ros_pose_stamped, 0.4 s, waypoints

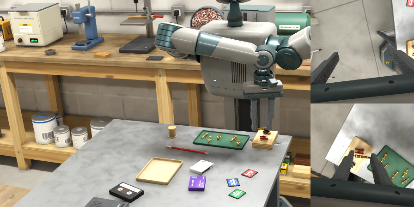R 409 235 74, 2 -4 -100, 52 -85 4, 44. L 488 511 238, 0 0 -100, 0 -100 0, 128. Camera 2019 795 868, -79 -49 -37, -49 87 -9
right_pose: {position: {x: 0.4090, y: 0.2347, z: 0.0739}, orientation: {x: 0.963, y: 0.270, z: 0.003, w: 0.021}}
right_gripper: {position: 0.0442}
left_pose: {position: {x: 0.4884, y: 0.5107, z: 0.2384}, orientation: {x: 1.000, y: 0.000, z: -0.001, w: 0.001}}
left_gripper: {position: 0.1280}

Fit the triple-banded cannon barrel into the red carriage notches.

right_pose: {position: {x: 0.4091, y: 0.2370, z: 0.0618}, orientation: {x: 0.963, y: 0.270, z: 0.003, w: 0.021}}
right_gripper: {position: 0.0409}
left_pose: {position: {x: 0.4884, y: 0.5110, z: 0.2381}, orientation: {x: 1.000, y: 0.000, z: 0.000, w: 0.000}}
